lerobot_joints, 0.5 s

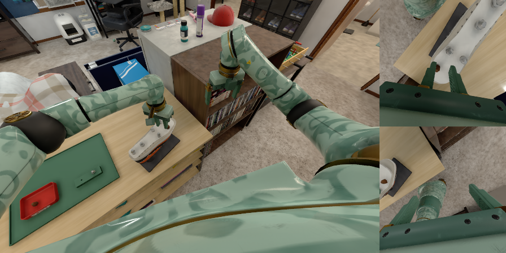R joints 46 38 -34 105 164 164 147, 441 -269 313, 0 0 -100, 0 -100 0, 110. L joints 73 5 -91 71 104 -99 -120, 461 -10 208, -1 1 -100, 61 79 1, 28. Torso joints 506. Base. Camera 91 -22 711, 53 -17 -83, -31 -95 0
{"right_j1.pos": 45.8, "right_j2.pos": 37.9, "right_j3.pos": -33.6, "right_j4.pos": 104.6, "right_j5.pos": 164.3, "right_j6.pos": 163.8, "right_j7.pos": 146.6, "right_grip.pos": 100, "left_j1.pos": 73.3, "left_j2.pos": 4.7, "left_j3.pos": -91.4, "left_j4.pos": 70.5, "left_j5.pos": 104.0, "left_j6.pos": -98.7, "left_j7.pos": -120.1, "left_grip.pos": 26, "t1.pos": 505.6, "forward.pos": 0.0, "left.pos": 0.0, "turn_left.pos": 0.0}

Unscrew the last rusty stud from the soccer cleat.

{"right_j1.pos": 45.7, "right_j2.pos": 37.9, "right_j3.pos": -33.5, "right_j4.pos": 104.6, "right_j5.pos": 164.3, "right_j6.pos": 163.8, "right_j7.pos": 146.6, "right_grip.pos": 100, "left_j1.pos": 73.3, "left_j2.pos": -0.9, "left_j3.pos": -91.3, "left_j4.pos": 62.5, "left_j5.pos": 103.2, "left_j6.pos": -97.3, "left_j7.pos": -113.4, "left_grip.pos": 26, "t1.pos": 505.6, "forward.pos": 0.0, "left.pos": 0.0, "turn_left.pos": 0.0}
